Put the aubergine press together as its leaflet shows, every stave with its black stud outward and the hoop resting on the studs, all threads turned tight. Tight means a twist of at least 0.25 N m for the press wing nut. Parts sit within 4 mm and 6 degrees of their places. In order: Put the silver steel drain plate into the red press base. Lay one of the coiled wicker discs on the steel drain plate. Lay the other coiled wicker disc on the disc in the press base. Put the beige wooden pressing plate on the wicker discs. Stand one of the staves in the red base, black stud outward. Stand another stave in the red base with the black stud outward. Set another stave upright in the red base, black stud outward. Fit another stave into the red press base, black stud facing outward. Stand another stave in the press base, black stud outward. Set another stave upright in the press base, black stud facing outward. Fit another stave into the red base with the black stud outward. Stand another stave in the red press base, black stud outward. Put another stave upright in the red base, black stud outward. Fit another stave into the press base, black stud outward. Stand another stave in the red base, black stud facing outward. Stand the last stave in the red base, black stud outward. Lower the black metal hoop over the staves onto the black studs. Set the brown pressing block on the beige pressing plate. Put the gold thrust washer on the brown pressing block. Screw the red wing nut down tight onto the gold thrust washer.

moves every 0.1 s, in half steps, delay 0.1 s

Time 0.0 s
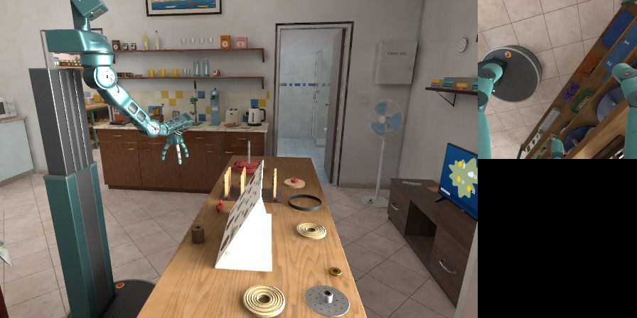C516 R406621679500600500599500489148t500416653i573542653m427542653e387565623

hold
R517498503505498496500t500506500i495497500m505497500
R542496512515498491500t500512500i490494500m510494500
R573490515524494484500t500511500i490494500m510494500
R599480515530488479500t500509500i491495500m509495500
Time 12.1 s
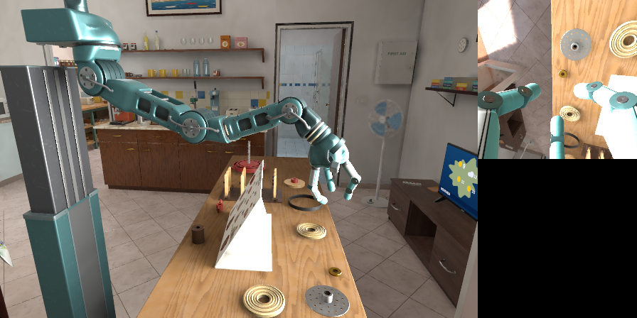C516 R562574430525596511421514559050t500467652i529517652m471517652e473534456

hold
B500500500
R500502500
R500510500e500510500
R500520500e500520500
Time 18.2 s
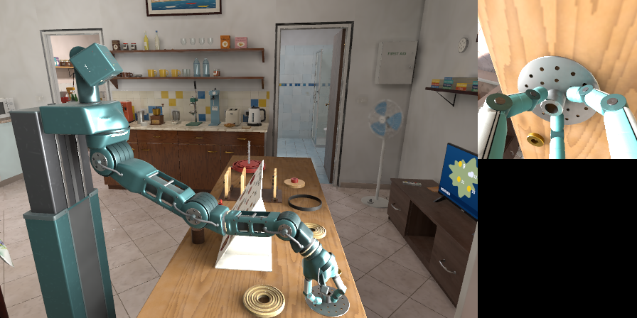C516 R562652428525596511421514559028t500478654i517510653m479512654e471598455

Rt500506496i494497496m510494494
Rt500511493i490494493m516491490
Ri490494493m516491491
R500500500t500514494i491495495m518490491
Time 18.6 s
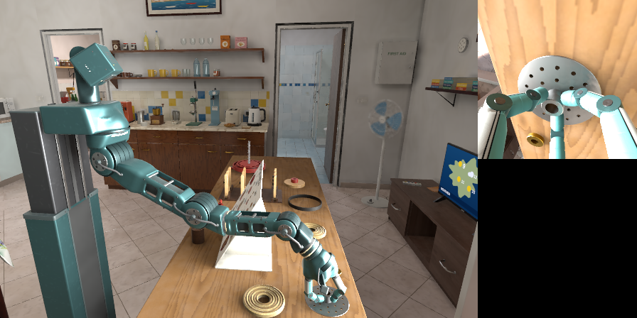C516 R562652428525596511421514559023t500478652i512507649m480512652e471598455

Ri493496497
Rt500512495i496498498m515491493
Rt500510497i499499500m512493495
Rm512492495
Rt500510496
R500500500m513492494
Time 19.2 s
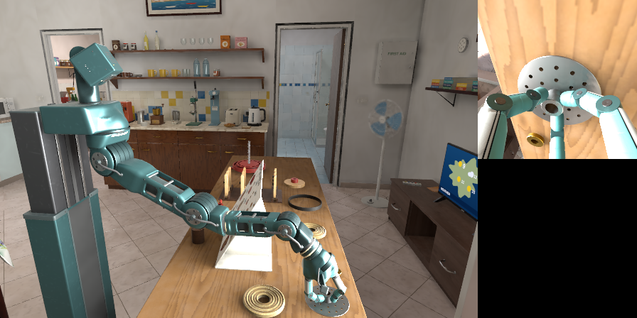C516 R562652428525596511421514559023t500478652i512507649m480512653e471598455

R500498500
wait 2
R500476500
R499450497m512491494
R496424488501504498500t500511495i496498498m513491493
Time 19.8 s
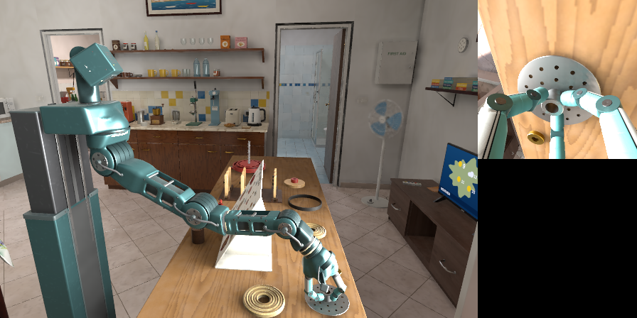C516 R562648428525596511421514559023t500478652i512507649m480512653e471598455

R489410476501510498500t500512495i495497497m515490492
R480396461500514500500t500513494i493496496m516489491
R474388451500518500500t500514494m517488491
R469384445500520500500m517488491
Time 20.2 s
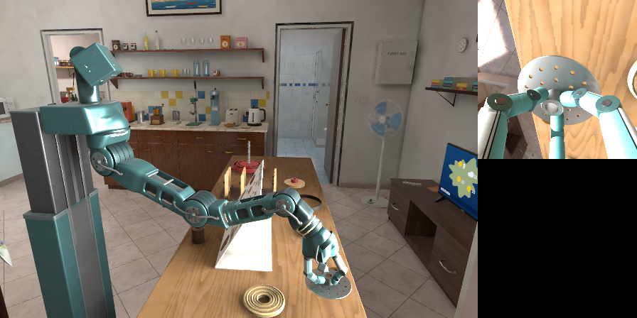C516 R558627420526596509427514567022t500478652i511506649m480512652e472594451

R463388446500522500500m517488491
R460388447500522500500m516488491
R460388447500522500500m516488491
R458388447500522500500m516488491
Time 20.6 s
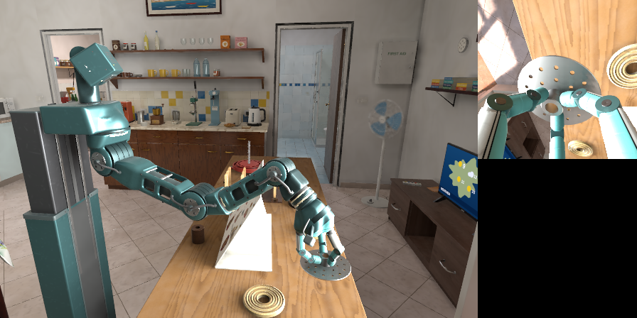C516 R550603409528596504439514578022t500478652i511506649m480512652e472584445

R454392450502524501500m516488491
R453396454499522502500m516488491
R456404458499520502500i495497497m516487491
R462422467500516500500m516487491
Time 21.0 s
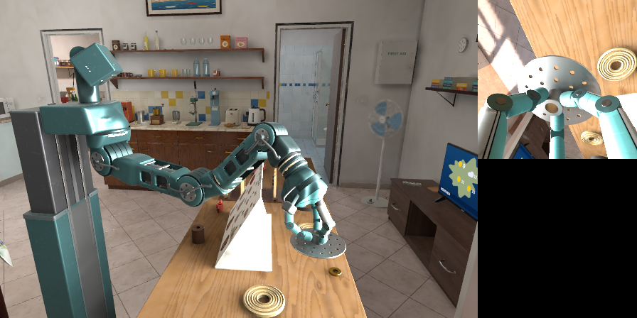C516 R541582398527596500452514587022t500478652i511506649m480512652e472570440

R470442476500512500500m516487491
R482466487500508500500m516487491
Rm516487491
Rm516487491
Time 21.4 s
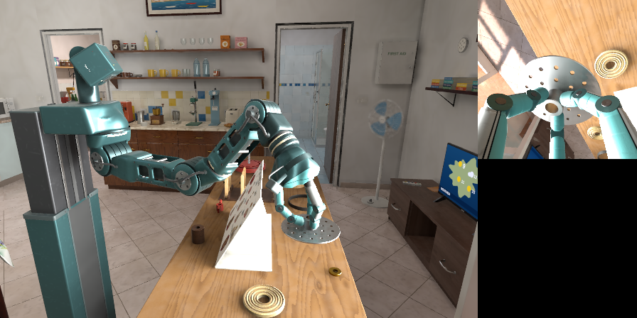C516 R537574395528596498458514590022t500478652i511506649m480512652e471564438

Rm516487491
Ri495497498m516487491
Rm516486491
Rm516486491
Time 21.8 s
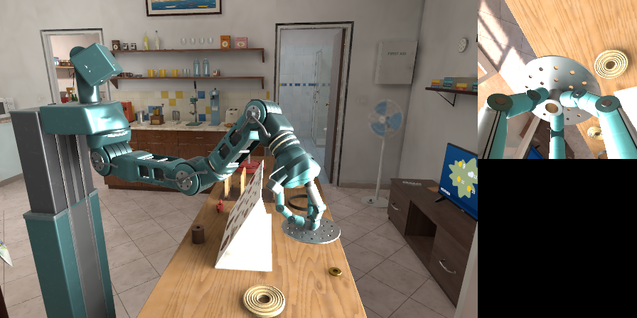C516 R537574395527596498458514590022t500478652i511507649m480512652e471564438

R497496501m516486491
Rm515486491
Rm515486491
R499498502m515486491
Rm515486491
Rm515486491 B498500503
Rm515486491 B491500512
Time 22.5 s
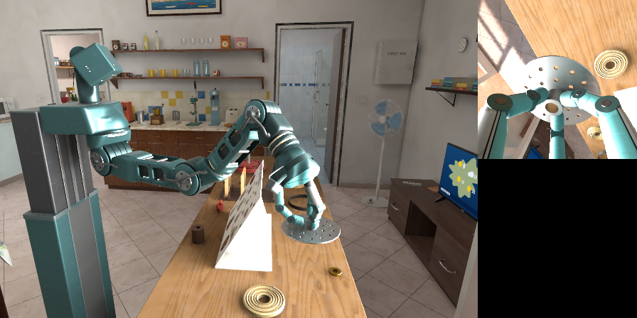C516 R537574395527596498458514590022t500478652i511506649m480512652e471564438

Ri496497498m515486491 B480500525
R494492506i496497498m515486491 B469499537
Rm515486491 B461498549
R491490506m515486491 B453498558
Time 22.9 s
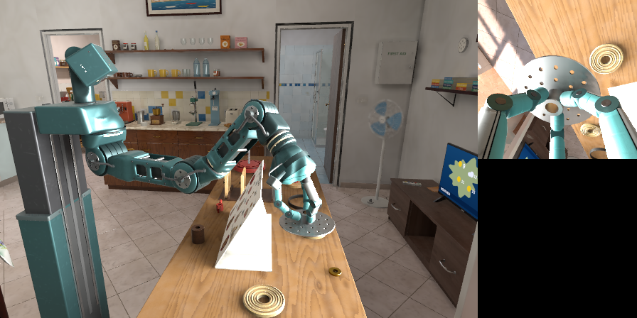C516 R535575410527596501450513586022t500478652i511507649m480512652e464564449

Rm515486491 B446497565
R497498501m515486491 B442496572
Rm515486491 B439496577
Ri496497498m515485491 B438496577
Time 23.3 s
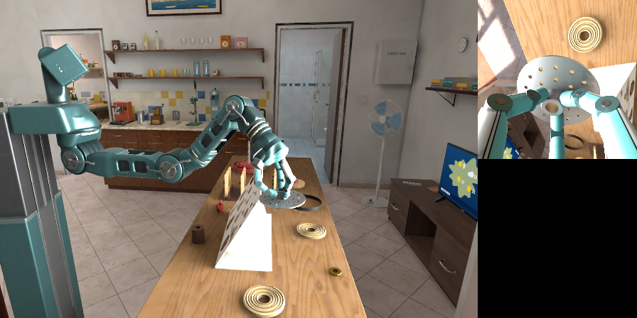C516 R523574444527596506434513574022t500478652i511507649m480512652e445565469

Rt499515493i496497498m515485491 B438496576
R499498497500498500500i496497498m515485491 B441496574
Ri496497498m515485491 B446496567
Rt499514494i496497498m515485491 B452497560
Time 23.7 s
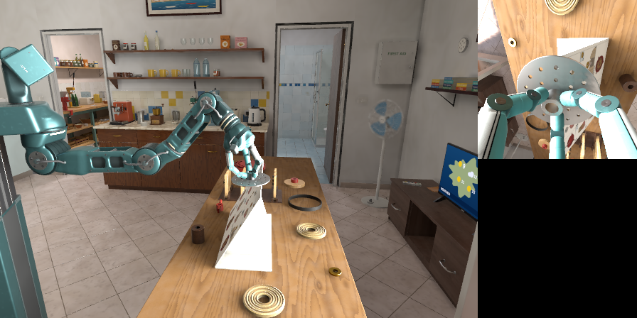C516 R505574475525596511420514559022t500478652i511507650m480512652e427565481

Rt499514494i496497498m515485491 B459497550
R502498497t499514494i496497498m515485491 B467498539
Ri497497498m515485491 B477499527
Ri497497498m515485491 B488499513
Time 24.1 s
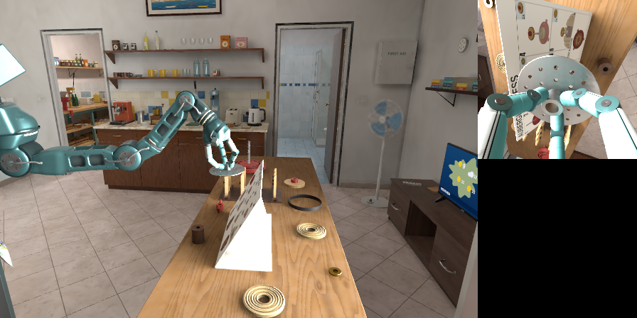C516 R485574497523596515411514544022t500478652i511507650m480512652e407564490

R505502496t499514493i497497498m515485491 B500499506
Rt499514493i497497498m515485491 B511499509
Rt499514493i497497498m515485491 B523500520
R504500509t499514494m515485491 B533500533
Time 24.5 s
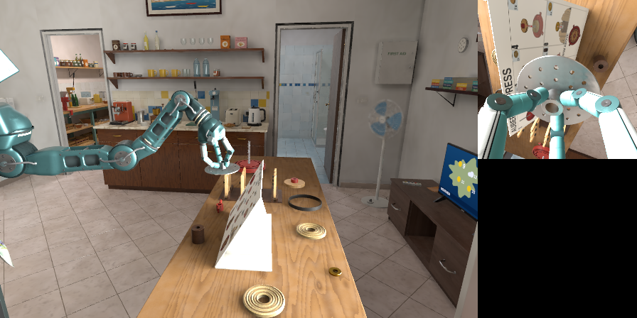C516 R486574499522596516411514543022t500478652i512507650m480512652e409565494

Rt499514494m515485491 B543501542
Rt499514494m515485491 B552502548
Rt499514494m515485491 B559503553
Rt499514494i497498499m515485491 B564503556
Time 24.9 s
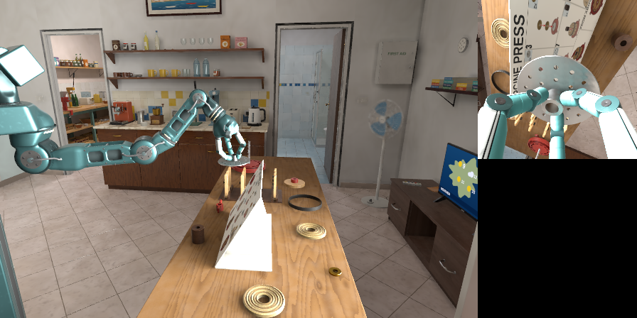C516 R497574532520596519406514532022t500478652i512507649m480512652e423564519

Rt499514494m515485491 B567504558
Rt499514494m515485491 B568504558
R495496504t499514494i497497498m515485491 B566504557
Rt499514494i497497498m514485491 B563504553
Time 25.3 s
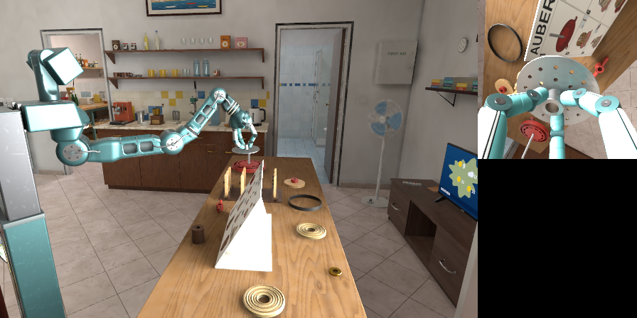C516 R508574579517596521402513516023t500478652i512507650m480511652e436564554

Rt499514494i497497498m514485491 B557504548
Rt499514494m514484491 B550503540
R497494493t499514494i498498499m514484491 B541502531
Rt499514494i498498499m514484491 B530502523
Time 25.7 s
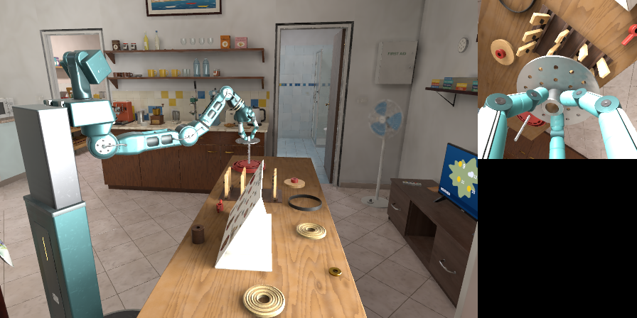C516 R510575621514596523401513503022t500478652i512507650m480512652e442564583

Rt499514494i498498499m514484491 B519501515
R496492491503502499500t499514494i498498498m514484491 B508501505
Rt499514494i497498498m514484491
Rt499514494m514484491
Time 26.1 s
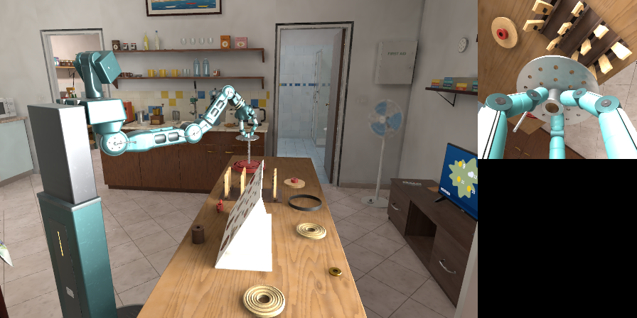C516 R510574632513596524401513499023t500478652i512507650m480512652e444564590

Rt499514494i498498499m514484491
Rt499514494i498498499m514484491
Rt499514494i498498499m514484491
Rt499514494i498498499m514484491
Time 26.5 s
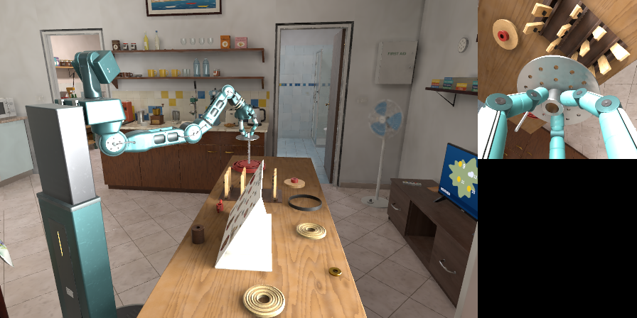C516 R510574630513596524401514500023t500478652i512507650m480511652e444565589

Rt499514494i498498499m514484491
Rt499514494i498498499m514484491
Rt499514494i498498499m514484491
Rt499514494i498498499m514484491
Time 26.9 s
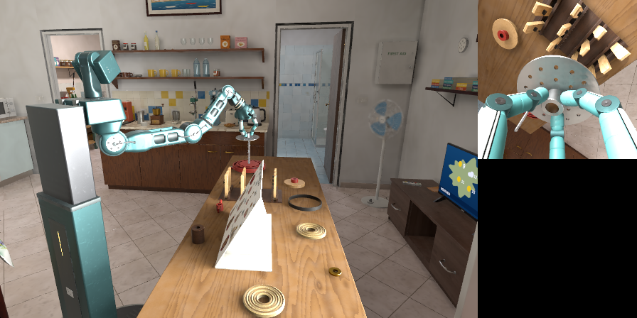C516 R510574630513596524401514500023t500478652i512507650m480511652e444565589

Rt499514494i498498499m514484491 B503500502
Rt499514494i498498499m514484491 B511500509
Rt499514494i498498499m514484491 B523500520
Rt499514494i498498499m514484491 B535501529
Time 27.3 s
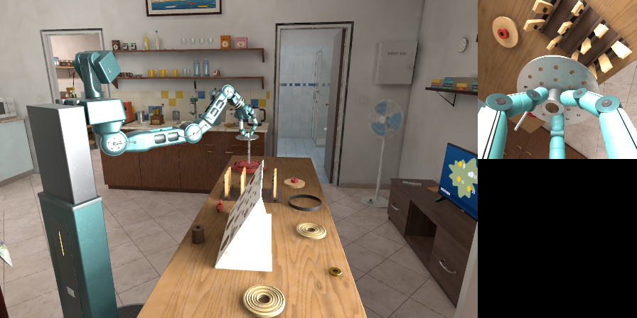C516 R510574633513596525401514499023t500478652i512507650m480511652e444565592

R501504513t499514494i498498499m514484491 B546501535
R500504512t499514494i498498499m514484491 B555502542
Rt499514494i498498499m514484491 B561502549
Rt499514494i498498499m514484491 B565503555
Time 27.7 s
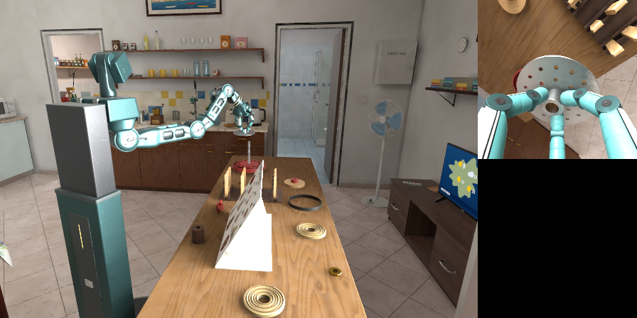C516 R506574666510596526402514488023t500478652i512507650m480511652e445565616

Rt499514494i498497499m514484491 B566503556
Rt499514494i498497499m514484491 B565503556
Rt499514494i498497499m514484491 B561503553
Rt499514494i498497499m514484491 B555502549
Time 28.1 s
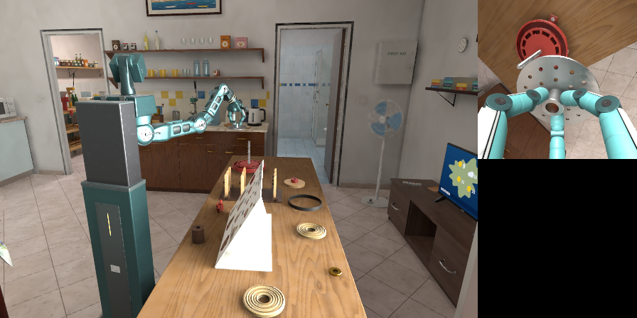C516 R492574718505596527406513470023t500478652i512507650m480511652e440565662

Rt499514494i498497499m514484491 B547502541
Rt499514494i498497498m514484491 B538501533
Rt499514494i498497498m514484491 B526501523
Rt499514494i498497498m514484491 B514500512
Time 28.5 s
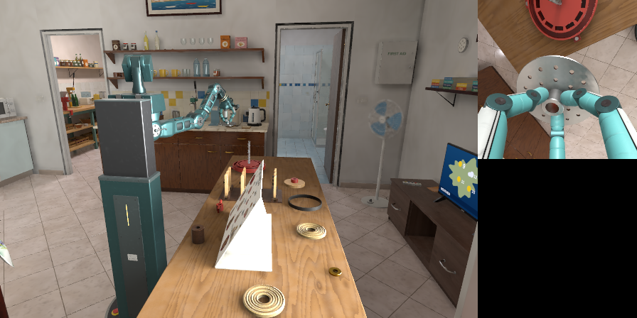C516 R478575749502596527410513459023t500478652i512507650m480512652e434564684

R502492489t499514494i498498499m514484491
R503492488t499514494i498498499m514484491
Rt499514494i498497499m514484491
Rt499514494i498497499m514484491
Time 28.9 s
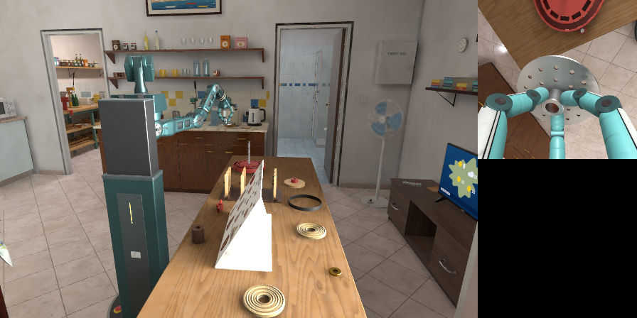C516 R477574751502596528410514459023t500478652i512507650m480511652e434564685

Rt499514494i498497499m514484491
Rt499514494i498497499m514484491
Rt499514494i498497499m514484491
Rt499514494i498497498m514484491
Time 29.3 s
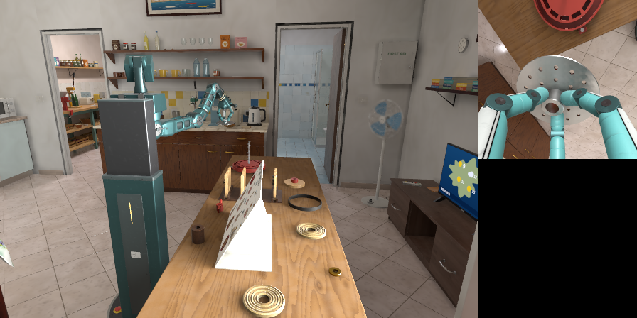C516 R476574752502596528410513458023t500478652i512507650m480511652e434565686

Rt499514494i498497498m514484491
Rt499514494i498497498m514484491
R503500499t499514494i498497499m514484491
R522508495500502500500t499514494i498497499m514484491
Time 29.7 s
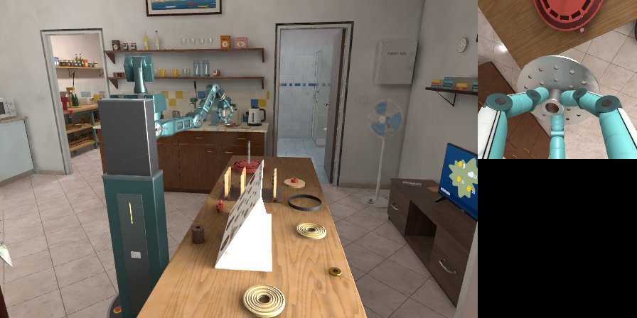C516 R476574751502596528410514458023t500478652i512507649m480511652e434565686

R546520487500504500500t499514494i498497499m514484491
R570532478500506500500t499514494i498497499m514484491
R586544472500508500500t499514494i498497499m514484491
R596552464500508500500t499514494i498497499m514484491
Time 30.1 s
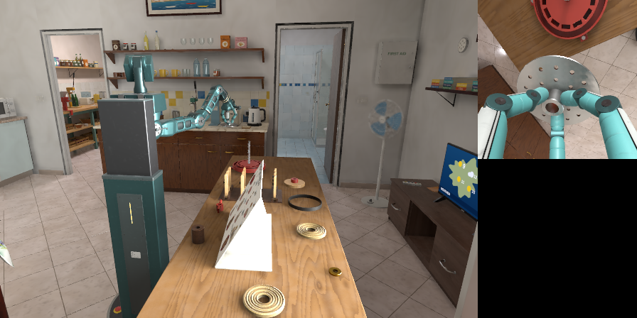C516 R485579749502596527409513460023t500478652i512507650m480512652e438565683

R598556458501508498500t499514494i498497498m514484491
R591556453501508498500t499514494i498497498m514484491
R579554453501508498500t499514494i498497498m514484491
R563544460501508498500t499514494i498497499m514484491
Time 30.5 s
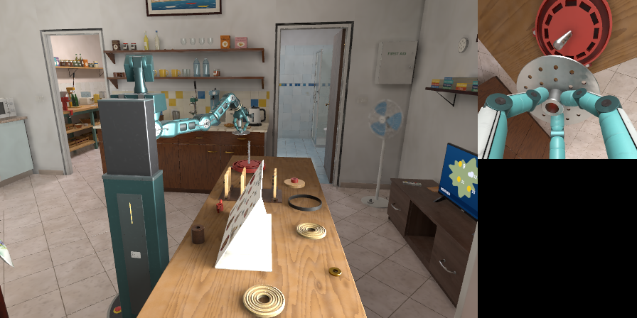C516 R507592739504596527407513466023t500478652i512507649m480511652e449568674

R545534469t499514494i498497499m514484491
R522518483t499514494i498497499m514484491
R506504494500502500500t499514494i498497499m514484491
Rt499514494i498497499m514484491
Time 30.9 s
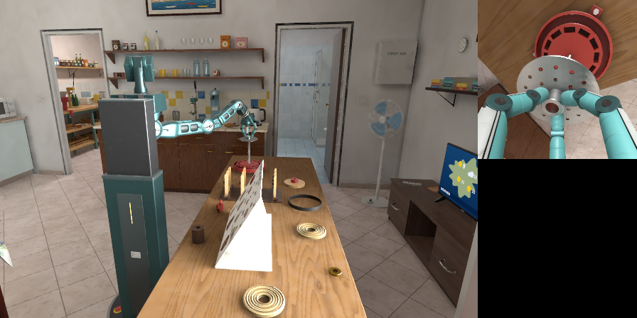C516 R516599734505596527406514469023t500478652i512507650m480511652e451570671

Rt499514494i498497498m514484491
Rt499514494i498497498m514484491
Rt499514494i498497498m514484491
R500504500498500499500t499514494i498497499m514484491
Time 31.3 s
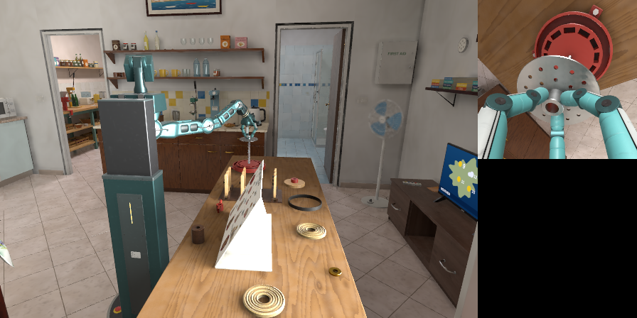C516 R516599734505596527406513470023t500478652i512507649m480511652e451570671

R503516502493500500500t499514494i498497499m514484491
R503526502490500501500t499514494i498497499m514484491
R500530500t499514494i498497499m514484491
R498542499503500499500t499514494i498497499m514484491
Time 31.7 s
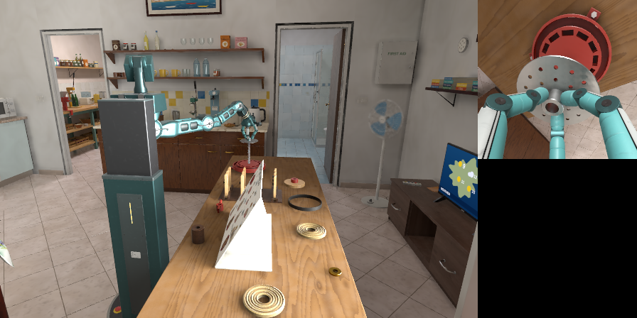C516 R516604734505597522406512469023t500478652i512507650m480511652e451566672

R498556499511500497500t499514494i498497499m514484491
R499570497517500496500t499514494i498497498m514484491
R499574497522500495500t499514494i498497498m514484491
R498574496524500496500t499514494i498497499m514484491
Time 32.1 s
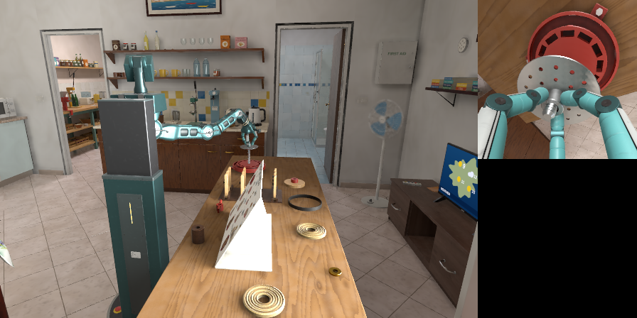C516 R517617734507595530406516470023t500478652i512507649m480511652e449588668

R498572496524500496500t499514494i499497499m514484491
R499572497519500496500t499514494i499497499m514484491
R498574499t499514494i498497499m514484491
R500564500t499514494i498497499m514484491
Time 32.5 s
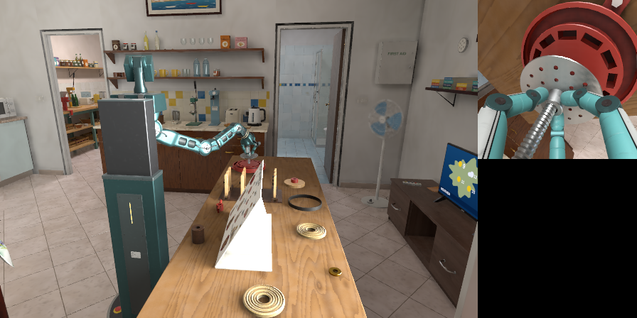C516 R516632734510589544407523473023t500478652i512507649m480511652e446604662

R499550502502500501500t499514494i499497499m514484491
R498532499t499514494i498497499m514484491
Rt499514494i498497499m514484491
Rt499515493i499497499m514484491
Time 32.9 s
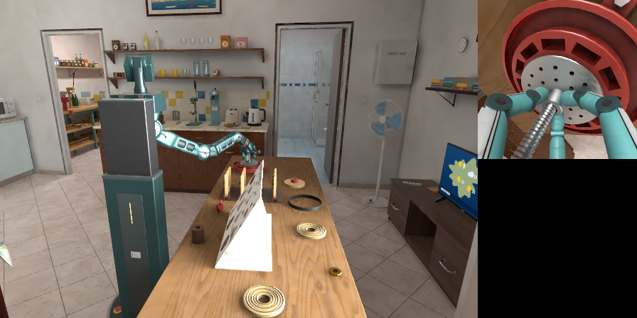C516 R516642734509589545406523473023t500478652i512507649m480511652e445606661

R500498500t499515493i499497499m514484491
Rt499515493i499497499m514484491
Rt499514494i498497499m514484491
R500500500t499507497i499498500m507492496
R500498500t500500499i500500501m501500500
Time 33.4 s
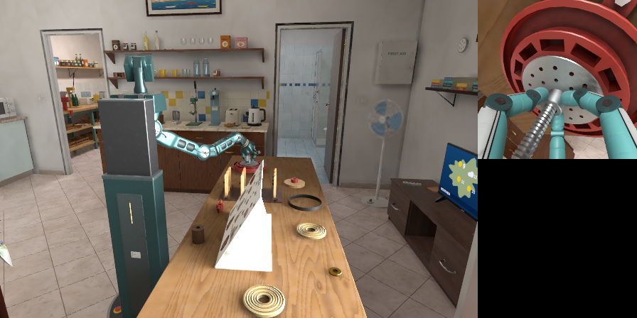C516 R516642734509589544406523473023t500478652i512507649m480511652e445606661

Rt500499500i501501500m499500500
R500494500t500499500i502501500m499501500
R500494500t500498500i502501500m499501500
R498492499t500498500i503502500m498501500
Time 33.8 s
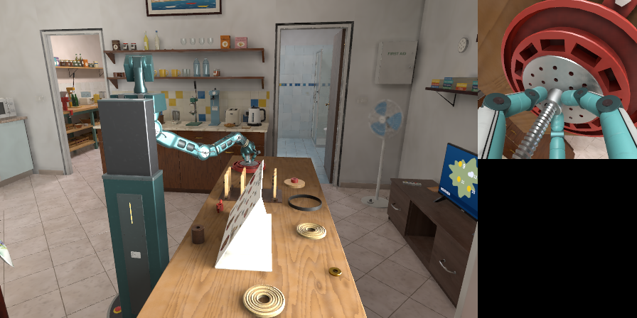C516 R516641734509589545406523473027t500476653i513508650m478513653e445606661

R498494499t500493500i510506501m494504499
Rt500494500i511506502m495503499
Ri510506502
hold
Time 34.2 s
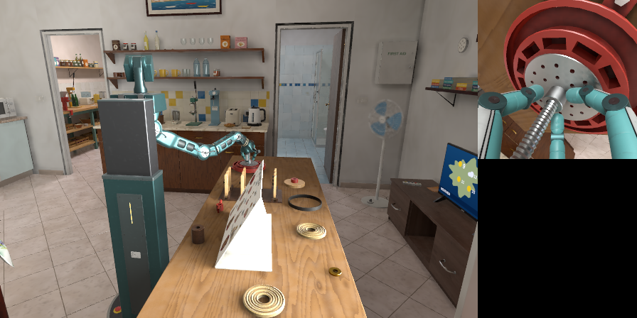C516 R516640734509589545406523473040t500470653i521512651m474515652e445606661

Ri503502501
R499490494t500495500i508504501m495503500
R497470486t500489500i514508501m491505500
R495454473499500502500t500484500i516509500m487508500
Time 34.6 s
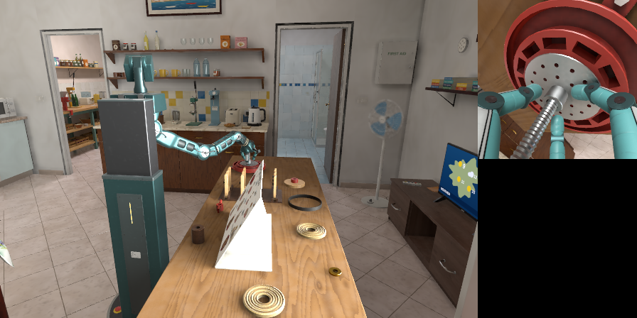C516 R516639733509589545406523473051t500466652i529517652m471517652e445606661

R497448463496502502500t500483500i516509500m485509500
R505446447495508504500t500482500i515509500m484509500
R514440429494514506500t500482500i515509500m484509500
R523434411493518507500t500482500i516509500m484509500
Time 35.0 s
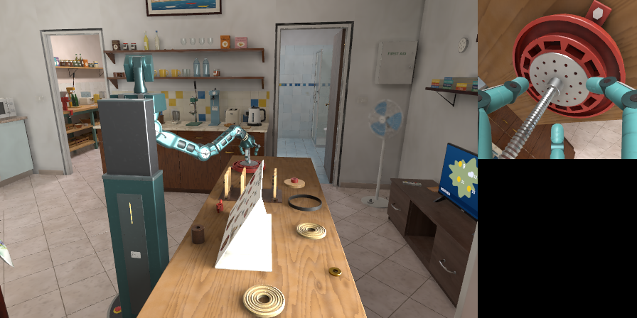C516 R516628724509590542405521477093t500444653i548527653m453527652e448607658

R532426397492522509500t500482500i516509500m484509500
R534424389489526510500t500483500i516509500m484509500
R536426386489528510500t500488500i513508500m486508500
R535428385490528508500t500491500
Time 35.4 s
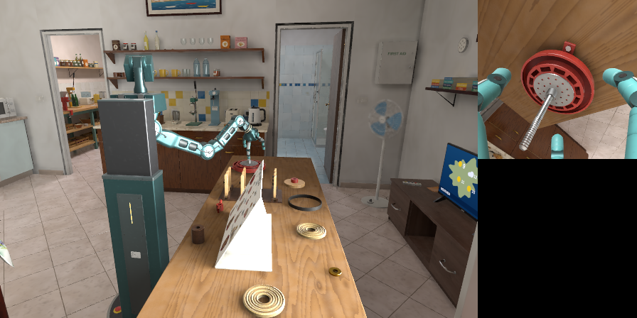C516 R522614705510593536402515490134t500424653i565538653m436537653e454602654

R535430385490528508500
R533430384491528506500t500498500
R531430383491528506500
R527430382491528506500
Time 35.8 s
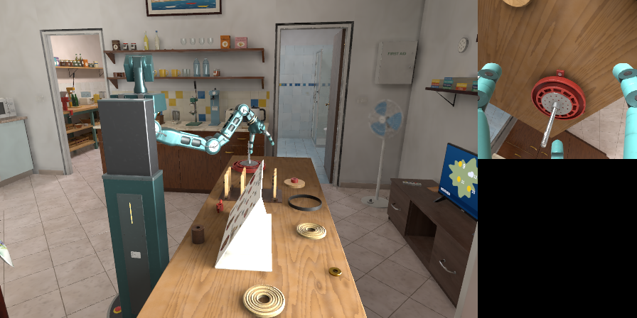C516 R530597677512595527401509513148t500415653i573542653m427542653e464590644

R527430382492530505500
R523434385492530505500
R520436390493528503500
R517444402494524501500
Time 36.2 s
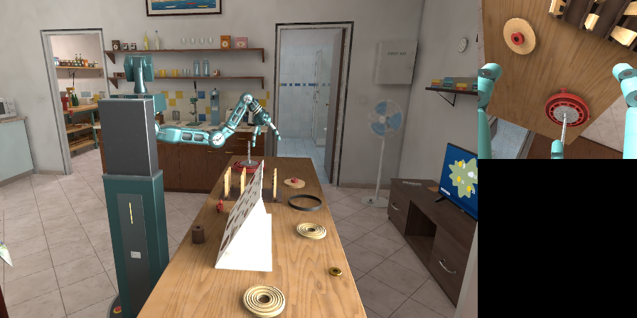C516 R535583651513597519406506533148t500415653i573542653m427542653e471577634

R514456421496520502500
R508470450496512502500
R504486479
hold
